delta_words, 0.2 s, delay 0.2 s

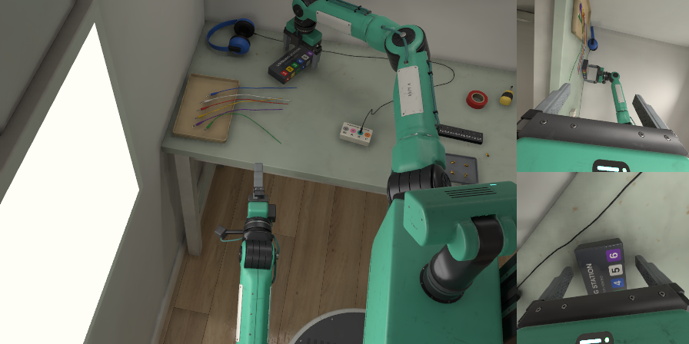R 194 1290 1291, 0 100 0, 73 0 -68, 110. L 52 1197 749, 0 0 100, -1 -100 0, 110. Camera 1314, 4 84 54, 100 -4 0

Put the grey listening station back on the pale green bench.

R left 1 up 35 near 1 tipaway 0 L right 0
